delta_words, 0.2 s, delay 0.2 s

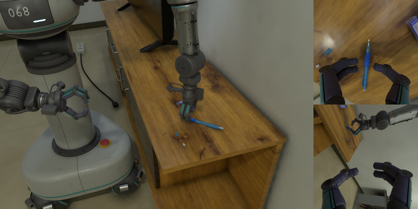R -181 344 499, 98 21 2, 21 -98 -6, 22, tips 0 -17 84, 8 17 84, -8 17 84. L 71 470 602, 0 100 0, 50 0 87, 23, tips 0 17 84, 8 -17 85, -8 -17 85. Camera 493, -3 58 82, 100 6 0

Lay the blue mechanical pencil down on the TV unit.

R right 0 open 1t500500500i500501500m500501500 L left 33 up 75 near 20 open 12t500506500i500494500m500494500
